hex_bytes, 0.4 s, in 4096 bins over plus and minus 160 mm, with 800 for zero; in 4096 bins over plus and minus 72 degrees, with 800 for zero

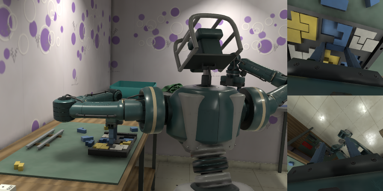R 450 278 1581, 0 100 -1, 77 0 -64, 57. L -129 459 1444, 0 100 0, 14 0 99, 58. Base. Camera 499, 1 17 99, 100 -3 0

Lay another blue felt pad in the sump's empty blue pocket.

8008008008008008007AA8717E66E980080080064C800800800
